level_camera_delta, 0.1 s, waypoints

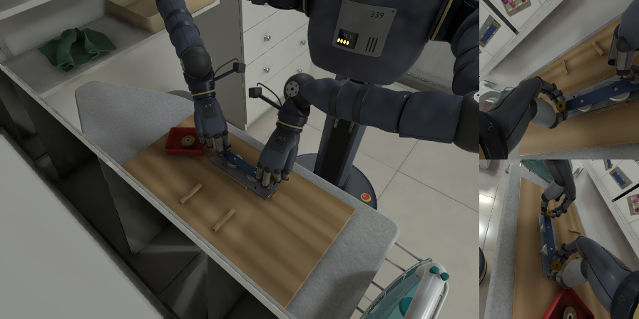R -81 601 536, 0 100 1, 27 1 -96, 18, tips 14 30 124, 25 63 126, 6 63 124, -10 40 59, -21 40 54. L 43 602 427, 0 100 0, 51 0 86, 18, tips 17 -31 124, 24 -64 125, 6 -63 125, -10 -40 59, -21 -39 54. Base. Camera 1536, -4 78 63, 100 5 0

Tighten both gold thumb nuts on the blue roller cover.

R500500500500552501485t504512496i498491498m500495498r500501498l500501498 L500500499500551500485t498488496i499507498m500507497r500499497l500500499 B500500500
